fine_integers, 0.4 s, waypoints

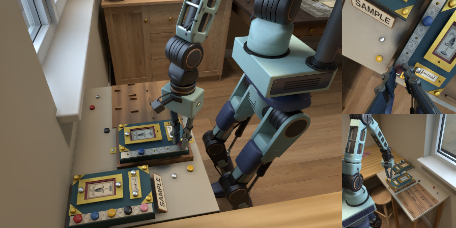R 369 204 73, 0 0 -100, 69 -73 0, 18. Base. Camera 509 729 632, -16 -75 -65, -98 21 0
36898,20402,7320,29181,11629,35,1833,0,0,0

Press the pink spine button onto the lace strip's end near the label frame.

36913,20297,6003,29183,11634,34,0,-4,46,0
